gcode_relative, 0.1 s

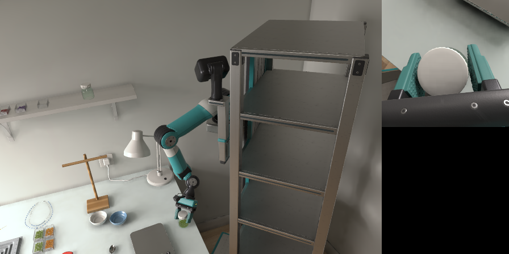R 321 262 54, 0 68 -74, 100 0 0, 55. Camera -252 1171 1171, 42 -77 -49, -89 -44 -6

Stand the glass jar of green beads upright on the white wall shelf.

G91 G1 X-0.1 Y-0.1 Z14.5 A0.0 B0.0 C0.0 S45.0
